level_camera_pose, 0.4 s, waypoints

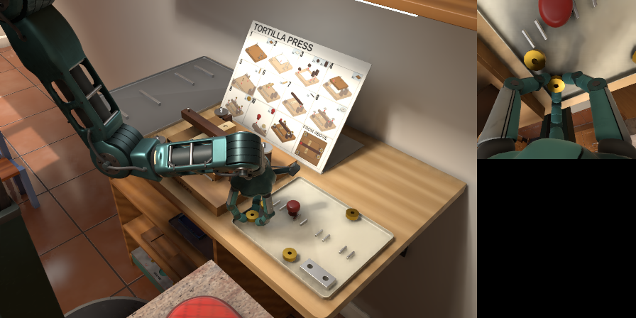R 23 703 702, -1 100 0, -31 0 -95, 24, tips 0 -20 152, 17 10 152, -18 10 152. Base. Camera 723, -1 61 79, 100 1 0
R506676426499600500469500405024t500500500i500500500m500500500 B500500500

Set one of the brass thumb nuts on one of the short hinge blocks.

R507669427501600501471501404009t500509496i487493494m512493494
